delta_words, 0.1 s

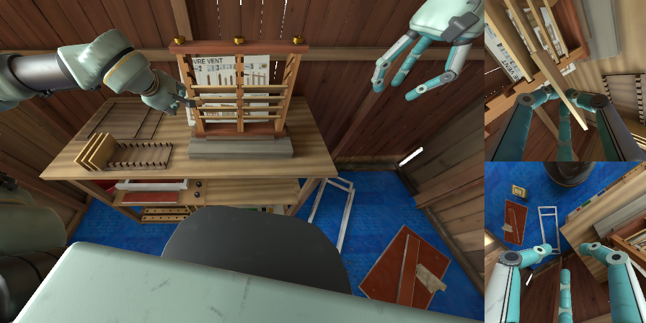R 331 176 337, 1 100 0, -44 1 90, 49, tips 0 -33 147, 28 16 147, -28 16 147. L -209 288 457, -1 73 68, 12 68 -72, 12, tips 0 10 147, 13 -9 147, -14 -9 146. Base. Camera 561, 0 80 61, 100 0 0

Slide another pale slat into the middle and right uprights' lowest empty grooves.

R right 0 tipaway 0 close 1t500499500i500499500m500499500 L right 62 up 26 away 1 tipaway 3 cw 5 tipleft 4 close 12t500488494i498508497m502508497 B500500500
